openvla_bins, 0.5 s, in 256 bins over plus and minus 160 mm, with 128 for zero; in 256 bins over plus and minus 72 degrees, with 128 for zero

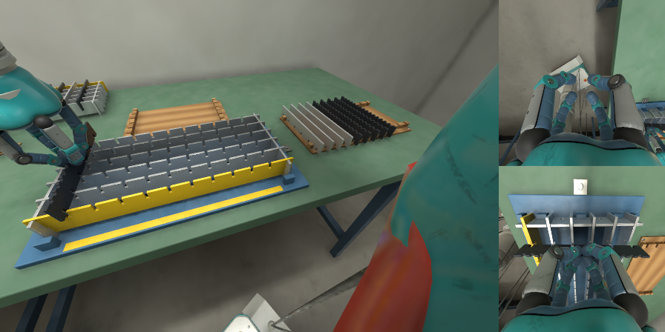R -279 -14 277, -2 66 75, 43 -67 61, 3, tips 0 -8 122, 8 0 123, 0 8 123, -8 0 122. L -479 160 -16, 0 72 70, -85 -37 38, 27, tips 0 20 123, 20 0 123, 0 -20 123, -20 0 123. Base. Head -44 44. Camera 269, 0 -72 -69

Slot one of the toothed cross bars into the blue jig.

129 132 132 128 129 127 0 128 128 128 128 127 127 128 128 128 127 128 129 128 128 128 128 128 128 56 128 128 128 128 128 128 128 128 128 128 128 128 128 128 128 128 128
